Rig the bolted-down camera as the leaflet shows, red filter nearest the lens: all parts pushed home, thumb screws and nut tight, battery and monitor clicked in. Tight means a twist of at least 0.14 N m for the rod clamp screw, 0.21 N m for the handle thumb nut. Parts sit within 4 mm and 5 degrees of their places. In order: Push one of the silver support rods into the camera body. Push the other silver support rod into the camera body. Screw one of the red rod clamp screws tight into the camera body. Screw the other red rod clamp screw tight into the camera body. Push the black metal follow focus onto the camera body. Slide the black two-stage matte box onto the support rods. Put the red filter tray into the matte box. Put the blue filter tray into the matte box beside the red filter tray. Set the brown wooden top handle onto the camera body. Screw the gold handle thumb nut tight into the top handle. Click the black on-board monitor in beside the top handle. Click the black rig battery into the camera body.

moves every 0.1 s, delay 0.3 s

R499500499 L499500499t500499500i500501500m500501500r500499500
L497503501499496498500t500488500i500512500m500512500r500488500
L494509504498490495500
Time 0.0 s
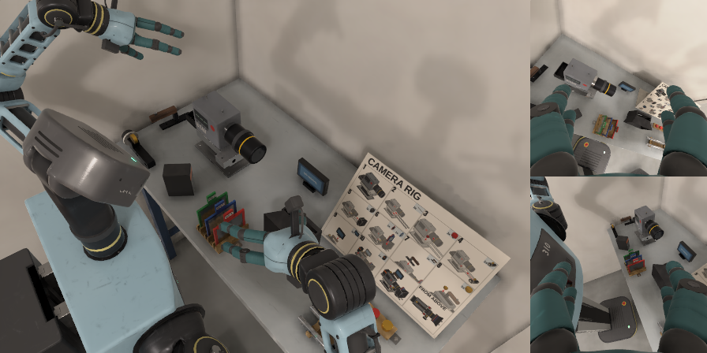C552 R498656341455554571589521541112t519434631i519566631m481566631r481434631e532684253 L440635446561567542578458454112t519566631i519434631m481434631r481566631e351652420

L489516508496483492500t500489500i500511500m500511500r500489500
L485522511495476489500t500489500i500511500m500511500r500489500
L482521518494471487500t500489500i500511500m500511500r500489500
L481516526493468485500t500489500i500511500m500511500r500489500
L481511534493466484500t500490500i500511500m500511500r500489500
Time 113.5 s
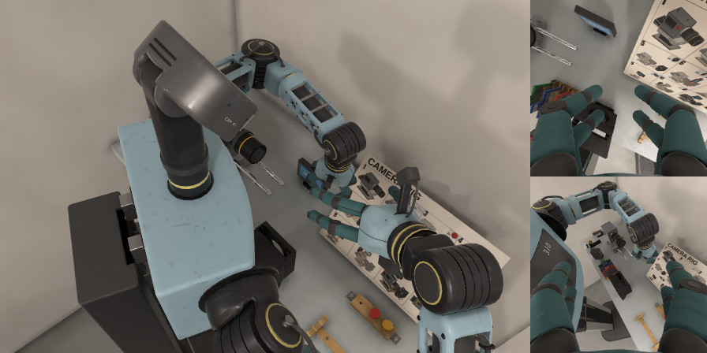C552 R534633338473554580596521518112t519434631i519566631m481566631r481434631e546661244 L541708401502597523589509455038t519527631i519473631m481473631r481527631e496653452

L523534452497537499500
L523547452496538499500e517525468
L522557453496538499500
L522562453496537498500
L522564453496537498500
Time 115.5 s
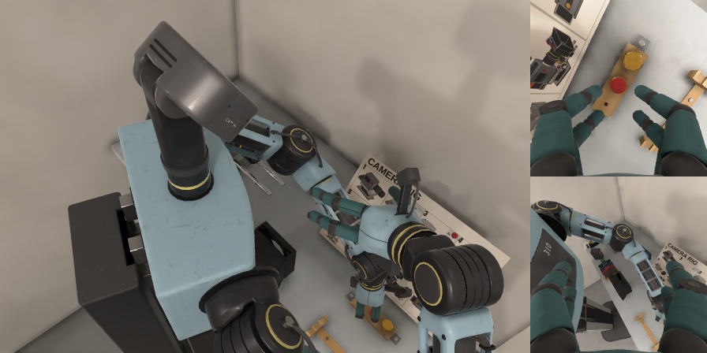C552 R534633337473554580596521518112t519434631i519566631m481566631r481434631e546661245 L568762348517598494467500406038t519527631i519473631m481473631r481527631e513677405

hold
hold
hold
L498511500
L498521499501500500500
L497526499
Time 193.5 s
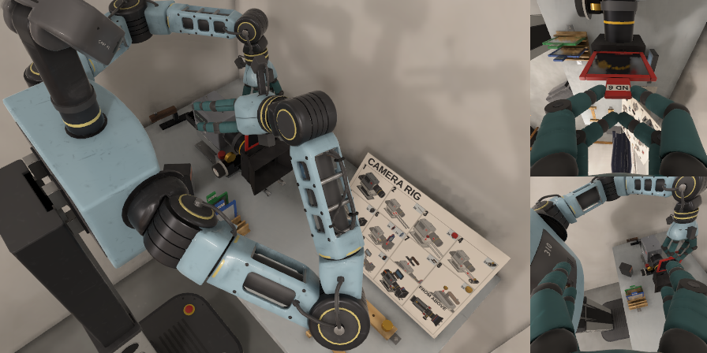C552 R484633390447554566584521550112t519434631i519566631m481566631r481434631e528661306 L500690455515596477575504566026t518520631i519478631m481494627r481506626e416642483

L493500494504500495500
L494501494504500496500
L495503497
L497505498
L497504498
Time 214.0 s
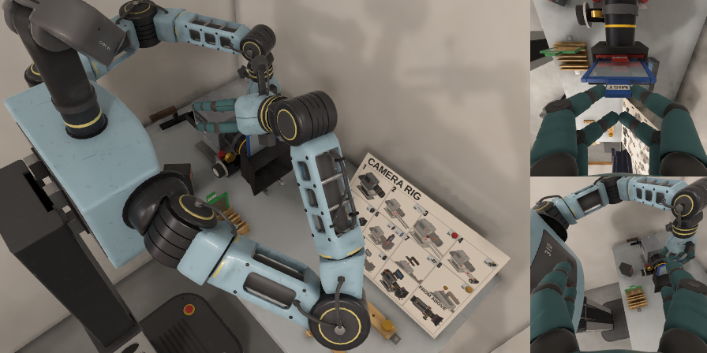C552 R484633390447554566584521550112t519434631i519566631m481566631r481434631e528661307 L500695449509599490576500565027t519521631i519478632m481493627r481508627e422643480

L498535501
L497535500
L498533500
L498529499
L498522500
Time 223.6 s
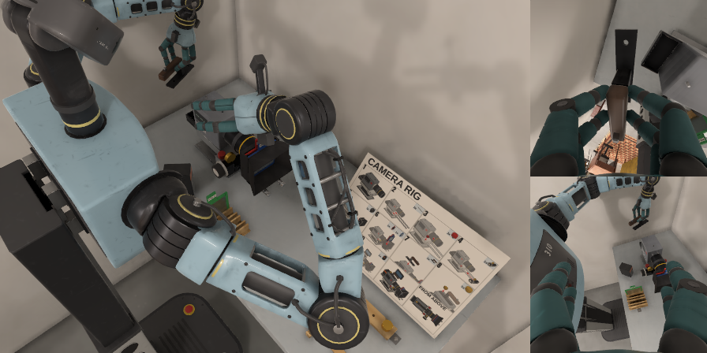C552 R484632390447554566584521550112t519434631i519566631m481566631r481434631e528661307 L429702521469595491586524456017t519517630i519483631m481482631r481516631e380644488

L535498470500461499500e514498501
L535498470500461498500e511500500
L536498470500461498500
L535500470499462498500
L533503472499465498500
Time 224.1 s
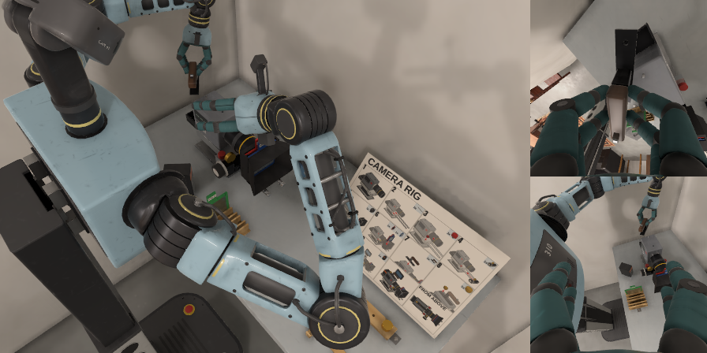C552 R484633391447554566584521550112t519434631i519566631m481566631r481434631e528661307 L446698508481595475597523512017t519517630i519483631m481482631r481516631e387643489

L529509476499469498500
L520517483500478498500
L511522490
L503519495500495499500
hold
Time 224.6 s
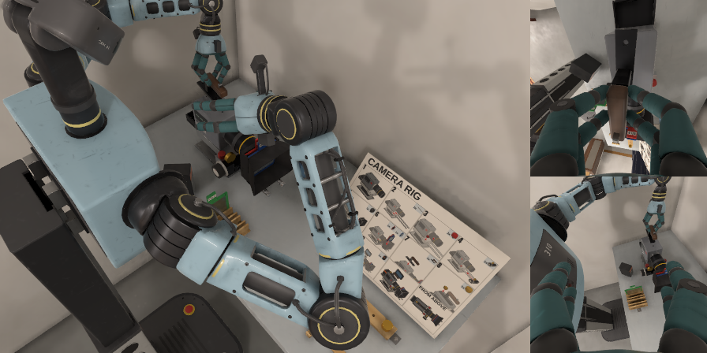C552 R484633390447554566584521550112t519434631i519566631m481566631r481434631e528661306 L460700497497595469579521557017t519517630i519483631m481482631r481516631e389645489

hold
hold
hold
L500499499501500500500
L500500499
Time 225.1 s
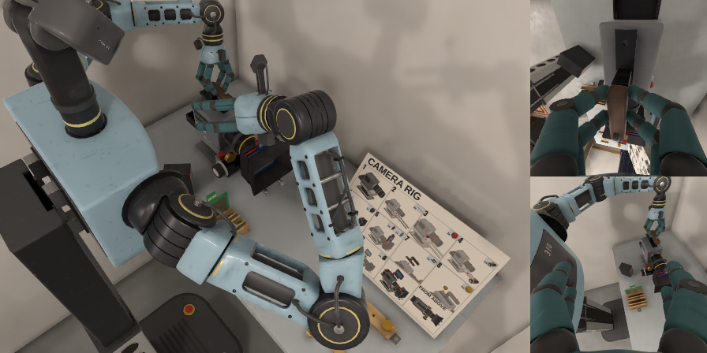C552 R484633390447554566584521550112t519434631i519566631m481566631r481434631e528661306 L462706495500595469575520563017t519517630i519483631m481482631r481516631e389647488

hold
L499500499501501500500
hold
hold
Lt500473485i500541471r500459470
hold
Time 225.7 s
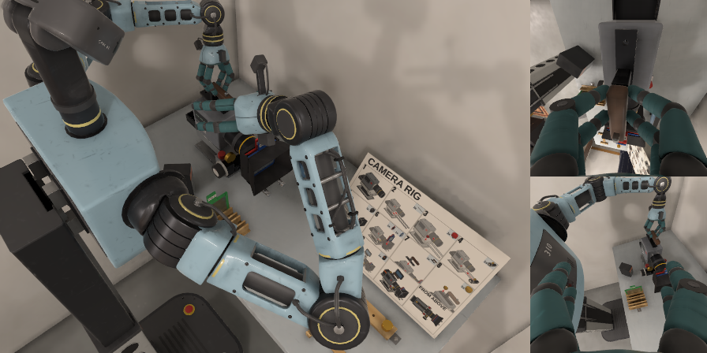C552 R484633390447554566584521550112t519434631i519566631m481566631r481434631e528661306 L463706495500595470575520563017t519517630i519483631m481482631r481516631e389647488

hold
L499501499500499500500
L498503499
L498505499
L498505500
L499506500
L499506499
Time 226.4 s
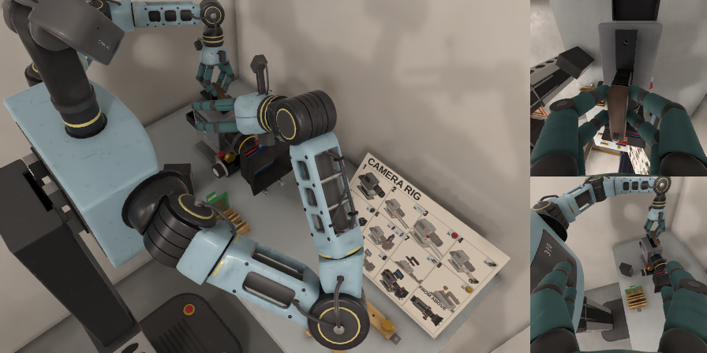C552 R484633390447554566584521550112t519434631i519566631m481566631r481434631e528661306 L462707495500596471575520563017t519517630i519483631m481482631r481516631e389647488

L499507499
L498506499
L498505500
L498502499501500500500
L499502499
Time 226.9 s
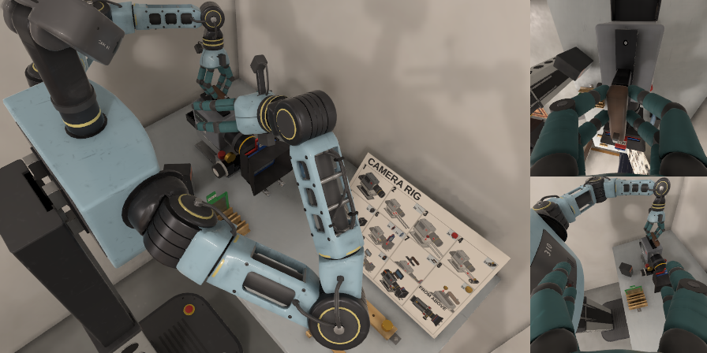C552 R484633390447554566584521550112t519434631i519566631m481566631r481434631e528661306 L462709495500596471575520563017t519517630i519483631m481482631r481516631e389648488

L500499499500500500500
hold
hold
hold
hold
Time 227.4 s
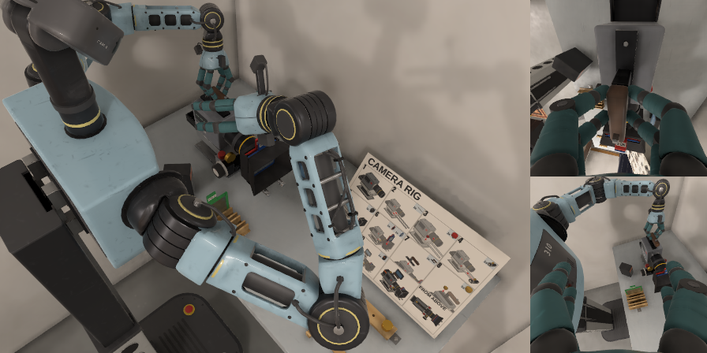C552 R484633390447554566584521550112t519434631i519566631m481566631r481434631e528661306 L462710496500596471575519563017t519517630i519483631m481482631r481515631e389648488

hold
L499500499t500480492i500531483m500531484r500469482
L499500499501500500500t500494498i500510496m500510497r500490496
Lt500501500i500499500m500499500r500501500
Lt500503500i500497500m500496500r500503500
Lt500505500i500494500m500495500r500506500
Lt500510500i500490500m500490500r500512500
Lt500508500m500492500
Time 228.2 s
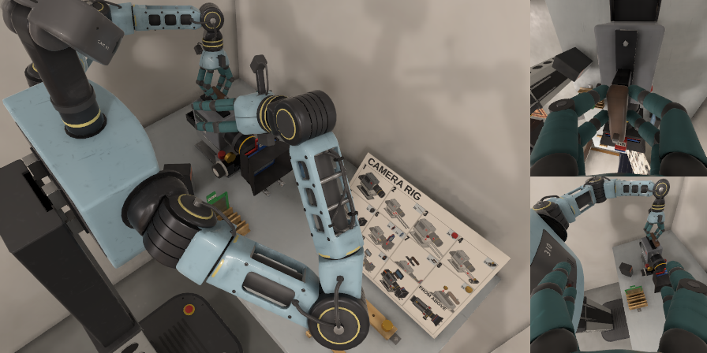C552 R484632390447554566584521550112t519434631i519566631m481566631r481434631e528661307 L462710496500596471575519563020t519518631i519482631m481481631r481517631e389648488

Li500495500m500496500r500507500
Lr500502500
hold
hold
hold
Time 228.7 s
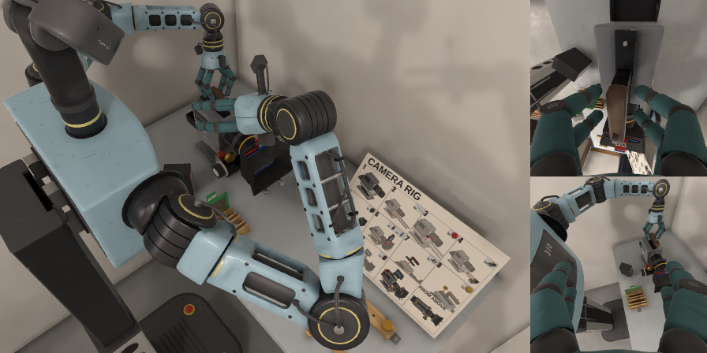C552 R484633390447554566584521550112t519434631i519566631m481566631r481434631e528661307 L462710496500596471575519563040t519528631i519472631m481471631r481528632e389648488

L499485503
L499469508
L499451511
L499440511
L499440507
L499448503
L499466501
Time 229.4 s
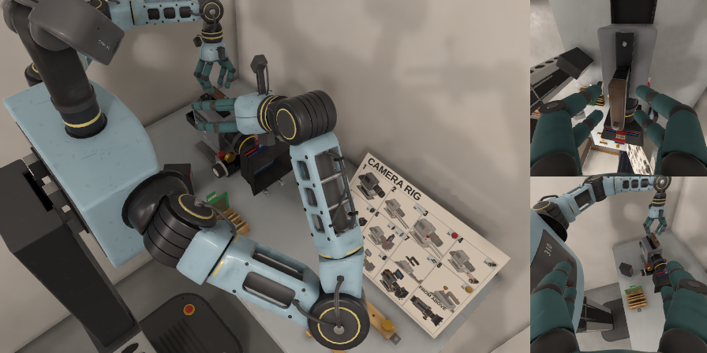C552 R484633390447554566584521550112t519434631i519566631m481566631r481434631e528661307 L462702498501596471575519564040t519528631i519472631m481472631r481528632e389646489

hold
L500494499
L499498499
hold
hold
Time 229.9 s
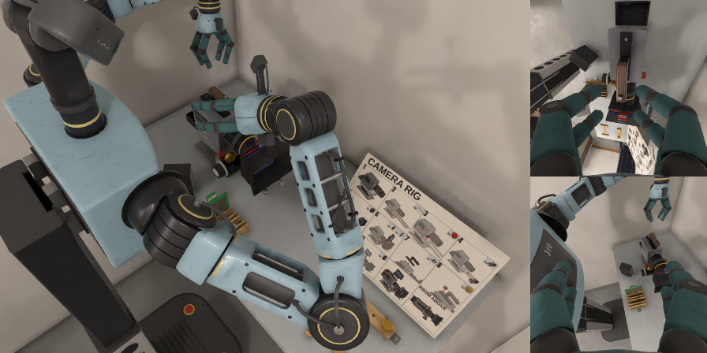C552 R484633390447554566584521550112t519434631i519566631m481566631r481434631e528661306 L462684500501596471575519563040t519528631i519472631m481472631r481528632e390640489

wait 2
B501496494
B504489483
B507481470
L505499495 B509473459
B510466448
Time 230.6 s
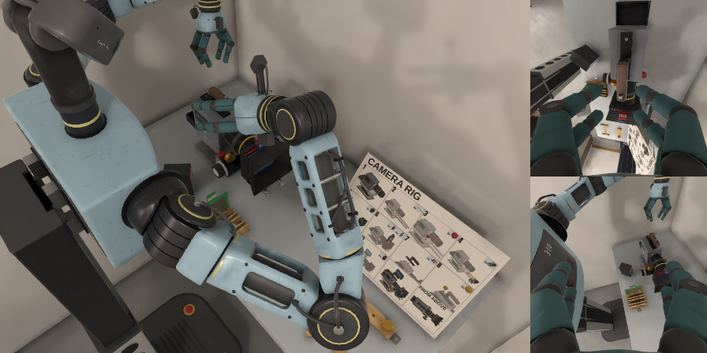C552 R484632390448554566584521549112t519434631i519566631m481566631r481434631e528661305 L463683500500596471575519563040t519528631i519472631m481472631r481528632e392640488

B512460439
B513455432
B514452428
B514450424
B514449422
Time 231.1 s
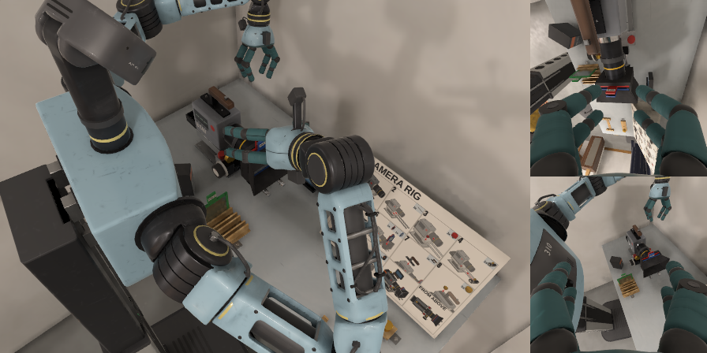C552 R502633369459554574591522535112t519434631i519566631m481566631r481434631e530661278 L499683481495596471585519550040t519528631i519472631m481472631r481528632e427640481

B514450423
B514452427
B513455432
L497499501500500500500 B512459438
B511466447
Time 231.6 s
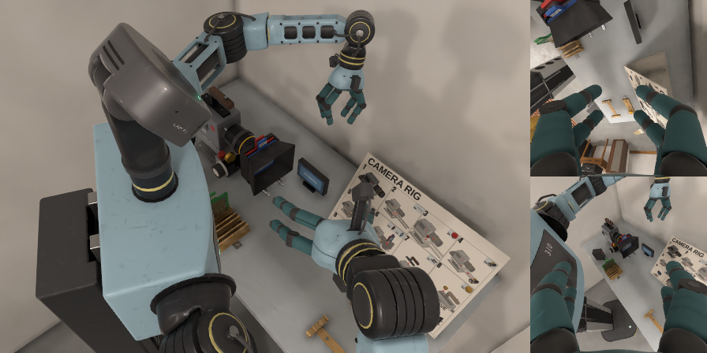C552 R522633327481554582597521508112t519434631i519566631m481566631r481434631e524661233 L550683436487596474595519524040t519528631i519472631m481472631r481528632e480640457

B509473457
B506480469
B504487481
B502495492
hold
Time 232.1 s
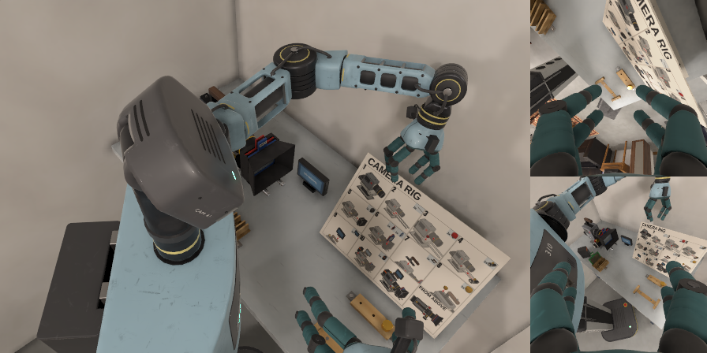C552 R529633291500553585597522487112t519434631i519566631m481566631r481434631e510661200 L580683391482596478598519503040t519528631i519472631m481472631r481528632e516640428

hold
hold
hold
hold
hold
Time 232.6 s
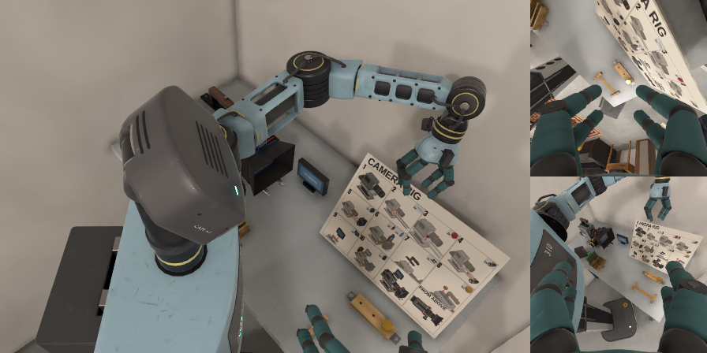C552 R529632287503554584596521483112t519434631i519566631m481566631r481434631e507661195 L583683385481596478598519499040t519528631i519472631m481472631r481528632e522640422

hold
hold
L498501500500501500500
L497511492501505498500
L496524483502511496500
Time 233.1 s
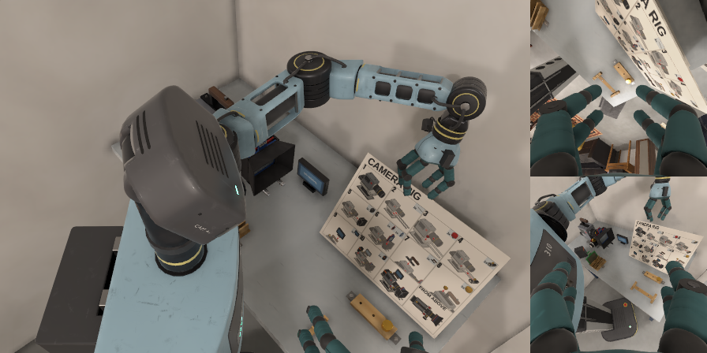C552 R529633287503554584596521483112t519434631i519566631m481566631r481434631e507661195 L584683385481596478598519499040t519528631i519472631m481472631r481528632e522640422

L494539472504517494500
L492550465505523492500
L490558459506527490500
L490563457506529489500
L489565455506530489500
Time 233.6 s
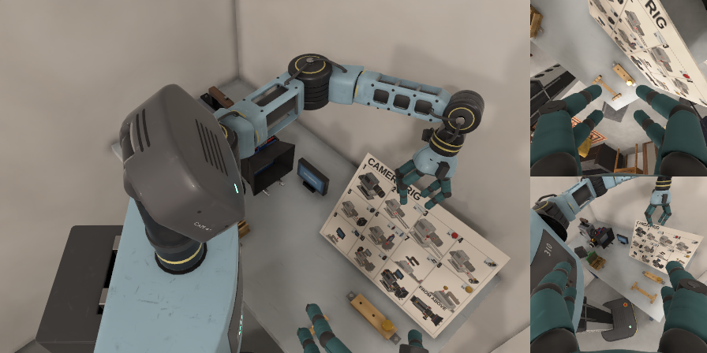C552 R529633287503554584596521483112t519434631i519566631m481566631r481434631e507661195 L583690381482597482598516490040t519528631i519472631m481472631r481528632e522642422

L489567454506530489500
L489567454506530489500
L489567453505531489500
L489567454505531488500e516525467
L489567455505530488500
